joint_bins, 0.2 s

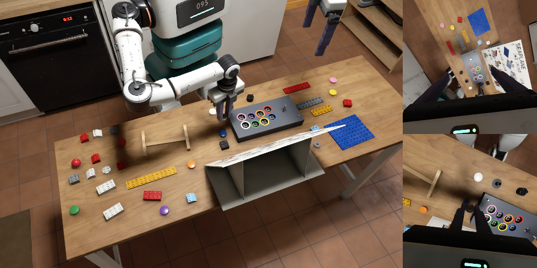R joints 80 26 -89 110 -100 90 -95, 387 -66 99, 0 -1 -100, 3 100 -1, 27. L joints 141 27 -124 76 -47 96 -82, 480 199 413, 0 0 -100, 86 -50 0, 128. Torso joints 388. Base. Camera 928 -543 1046, -46 31 -83, 57 82 -1

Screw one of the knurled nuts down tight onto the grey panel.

127 103 125 120 126 126 113 0 128 128 128 128 128 128 128 255 128 128 128 128
